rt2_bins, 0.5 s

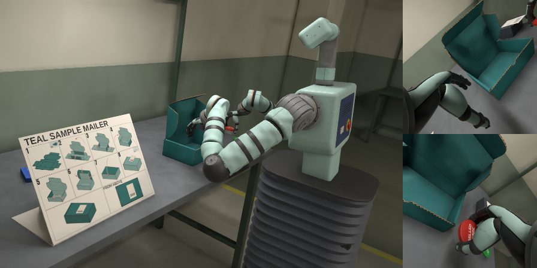R 452 -148 903, -1 0 -100, 96 -28 0, 45, tips 12 11 105, 18 68 105, 3 70 105. L 447 153 929, 3 -15 -99, -98 20 -6, 75, tips 13 5 104, 18 -83 106, 3 -83 106. Base. Camera -280 1414 1441, 47 -82 -32, -84 -53 14

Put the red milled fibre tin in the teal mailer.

0 191 182 126 127 128 175 159 128 128 128 128 128 128 128 128 128 128 128 128 128 128 128 18 128 128 128 128 128 128 128 128 128 128 128 128
